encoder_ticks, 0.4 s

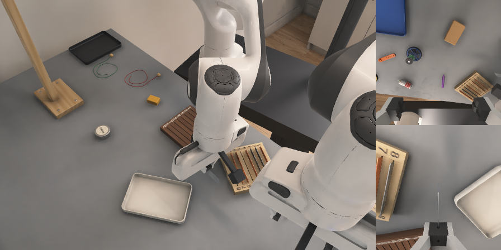R joints 11 14 17 133 -14 30 -34, 532 -102 89, 9 0 -100, 95 -29 9, 0. L joints 17 12 4 104 -1 64 21, 636 144 263, 0 0 -100, 0 -100 0, 80. Camera 900 99 767, -51 -37 -78, -58 81 0
2175,2205,2244,3560,1893,2388,1663,0,2239,2183,2095,3234,2037,2774,2289,80

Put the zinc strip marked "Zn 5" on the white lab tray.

2099,2281,2228,3478,1846,2351,1431,0,2239,2183,2095,3234,2037,2775,2289,80
